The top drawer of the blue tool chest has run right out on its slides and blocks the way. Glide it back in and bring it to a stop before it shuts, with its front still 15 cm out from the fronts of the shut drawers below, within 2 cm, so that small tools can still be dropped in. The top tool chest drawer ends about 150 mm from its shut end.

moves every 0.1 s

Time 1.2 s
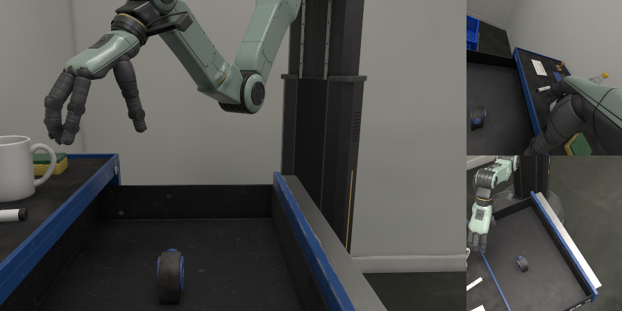C514 R445528414500600500431500427115t519487648i527625649m505626650r484626645e505520496

hold
R503500500t500503501i500496501m500496500r500496500
R506501500499500501500t500507501i500493501m500493500r500493500
R515502499498501503500t500510501i500490501m500490500r500490500
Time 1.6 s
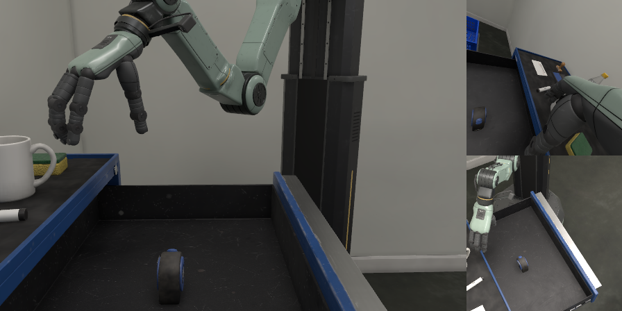C514 R447529414499600499431498428108t520492649i527619650m505621650r484621645e505521496

R525503497497501504500t500511500i500490500m500489500r500490500
R535504496495501505500t500510500i500490500m500489500r500489500
R544505495494502507500t500511500i500490500m500489500r500489500
R549506495493503508500t500511500i500490500m500489500r500489500
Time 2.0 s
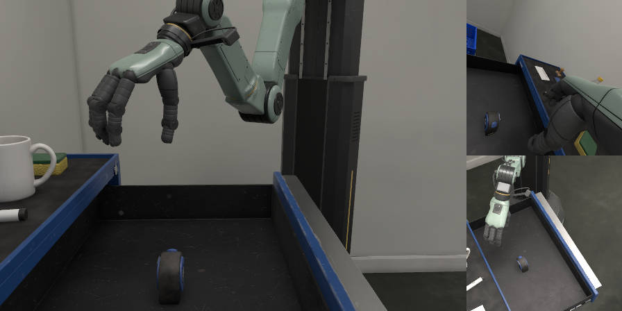C514 R463531411489599491430486430081t520506649i527606650m505607650r484607645e517527502

R552507495493502508500t500511500i500490500m500489500r500489500
R553508495493502508500t500511500i500490500m500489500r500489500
R553509494493502508500t500510500i500490500m500489500r500489500
R553510494493502508500t500510500i500490500m500489500r500489500
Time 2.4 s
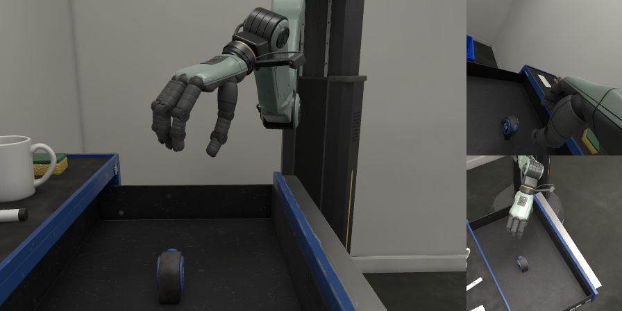C514 R486534408476595481430469435055t520519649i527593650m505593650r484593645e532533512

R553510494493502508500t500509500i500489500m500489500r500490500
R553510494493503508500t500508500i500494500m500495500r500495500
R552511494493503508500t500503500i500495500m500496500r500496500
R552512494493502508500t500503500
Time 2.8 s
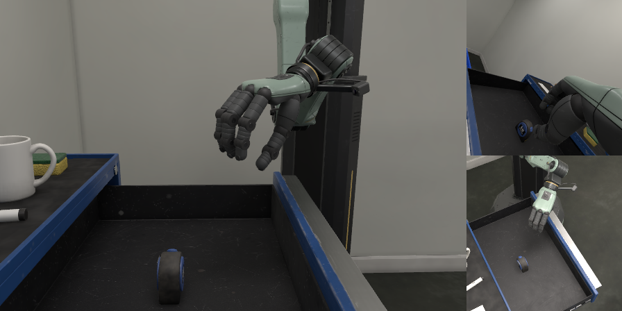C514 R509538405462588472433453443038t520527649i527584650m505585650r484585645e540535520

R551514495493502508500t500504499i500495499m500497500
R551515494493502508500t500501500i500500499m500499500
R551516494493502508500t500501500i500501500
R550518494494502508500m500501500
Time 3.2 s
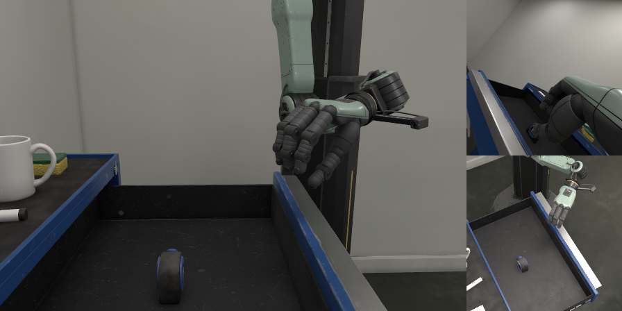C514 R528543403451580465437440450035t519529649i527583650m505583650r484584645e546535521

R549521494494502508500
R545522494493502507500
R539524495494502506500
R534525496495502506500
